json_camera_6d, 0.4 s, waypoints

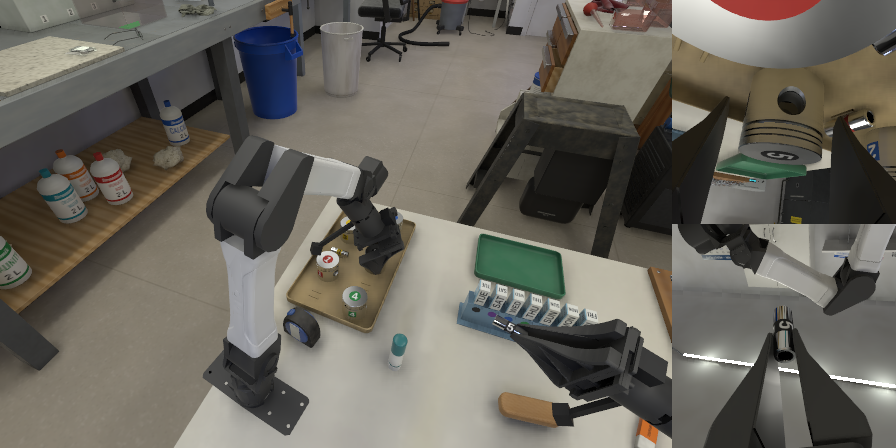R 256 153 481, -78 -54 31, -61 60 -51, 14. L 89 80 816, 52 62 58, -1 -68 73, 75. Camera 651, 0 -73 -68
{"right": {"position": [0.256, 0.153, 0.481], "rotation": [-0.085, 0.594, 0.800, -0.615, 0.601, -0.511], "gripper": 0.014}, "left": {"position": [0.089, 0.080, 0.816], "rotation": [-0.851, 0.387, 0.354, -0.007, -0.683, 0.730], "gripper": 0.075}}

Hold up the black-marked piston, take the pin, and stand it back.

{"right": {"position": [0.256, 0.153, 0.481], "rotation": [-0.080, 0.598, 0.798, -0.609, 0.604, -0.514], "gripper": 0.004}, "left": {"position": [0.089, 0.080, 0.816], "rotation": [-0.853, 0.387, 0.350, -0.011, -0.684, 0.730], "gripper": 0.042}}
